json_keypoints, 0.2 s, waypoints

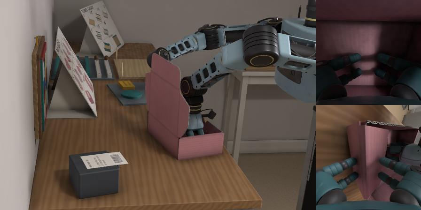R 496 -85 59, -16 59 -79, -21 77 61, 41, tips 19 -29 113, 19 28 113, -19 29 113, -19 -30 114. L 458 59 -5, 0 0 -100, -27 96 0, 28, tips 19 23 109, 19 -21 109, -19 -21 109, -19 21 109. Base. Camera 814 1454 661, -16 -93 -34, -99 15 6
{"right": {"points": [515.7, -155.3, 154.0, 502.8, -108.4, 40.2, 490.1, -61.8, 77.1], "thumb": [18.6, -28.7, 112.9], "index": [18.6, 28.3, 113.1], "middle": [-18.6, 28.8, 113.1], "ring": [-18.6, -29.7, 113.7]}, "left": {"points": [457.7, 58.6, 115.3, 451.2, 82.2, -4.6, 464.2, 35.5, -4.7], "thumb": [18.6, 23.2, 108.7], "index": [18.6, -21.4, 108.6], "middle": [-18.6, -21.4, 108.6], "ring": [-18.6, 21.1, 108.7]}, "base": [0.0, 0.0, 0.000]}

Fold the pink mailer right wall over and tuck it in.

{"right": {"points": [512.3, -138.1, 145.4, 504.3, -107.7, 25.7, 490.3, -56.5, 55.0], "thumb": [18.6, -28.8, 113.2], "index": [18.6, 28.6, 113.2], "middle": [-18.6, 28.6, 113.1], "ring": [-18.6, -34.5, 113.5]}, "left": {"points": [456.7, 61.4, 106.1, 452.1, 77.7, -13.8, 460.9, 45.8, -13.9], "thumb": [18.6, 17.2, 105.7], "index": [18.6, -13.4, 103.6], "middle": [-18.6, -13.4, 103.6], "ring": [-18.6, 13.1, 103.7]}}
